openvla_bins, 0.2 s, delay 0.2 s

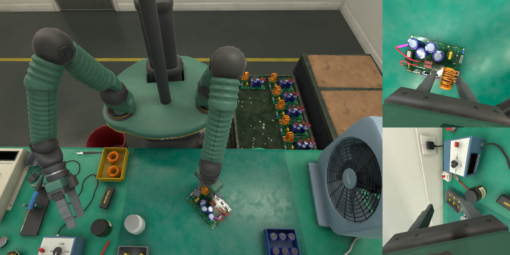R -378 298 706, 34 94 8, -21 -1 98, 75. L 69 256 911, 2 53 85, -67 -62 41, 58. Base. Camera 1418, -2 -52 -85

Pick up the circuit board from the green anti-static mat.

128 128 128 128 128 128 174 128 128 128 128 128 128 0 128 128 128
